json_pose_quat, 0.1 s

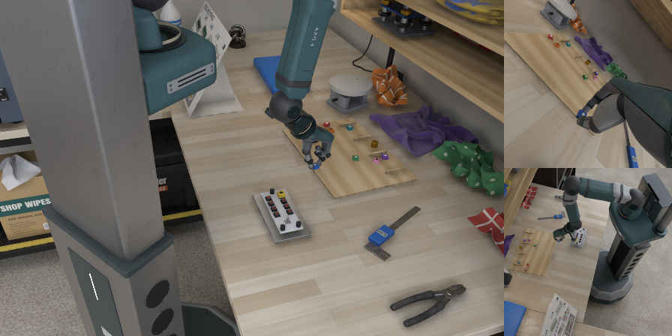R 440 -161 71, 0 -1 -100, 91 -42 1, 3, tips 15 34 124, 16 60 125, 6 44 64. Base. Camera -430 -616 761, 64 49 -59, 62 -79 2
{"arm": {"position": [0.440, -0.161, 0.071], "rotation": [0.004, 0.842, 0.539, 0.000], "gripper": 0.003, "thumb": [0.015, 0.034, 0.124], "index": [0.016, 0.060, 0.125], "middle": [0.006, 0.044, 0.064]}, "base": [0.000, 0.000, 0.000]}

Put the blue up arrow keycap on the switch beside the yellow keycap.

{"arm": {"position": [0.383, -0.160, 0.071], "rotation": [-0.001, 0.858, 0.513, -0.003], "gripper": 0.000, "thumb": [0.016, 0.044, 0.121], "index": [0.017, 0.050, 0.122], "middle": [0.006, 0.045, 0.063]}}
